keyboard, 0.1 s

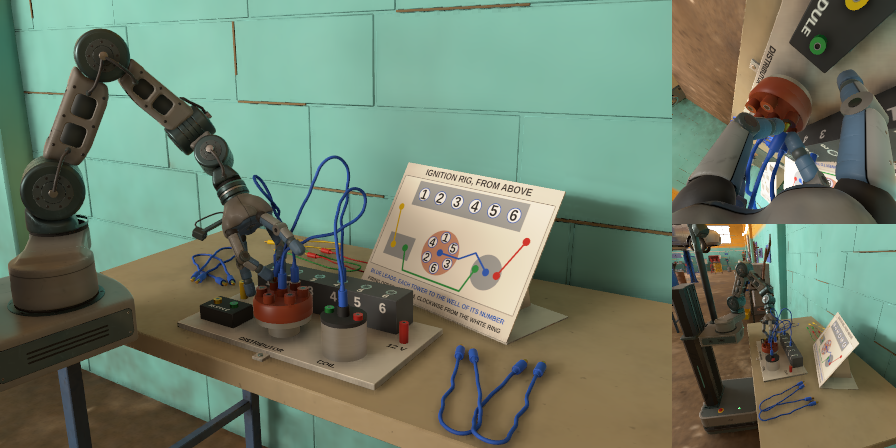R -131 420 1183, 45 79 -43, 70 -1 72, 8, tips 0 -13 157, 97 0 156, 0 14 158, -97 0 156. Base. Camera 529, -1 27 96, 100 2 0

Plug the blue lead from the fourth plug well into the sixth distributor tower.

> x8
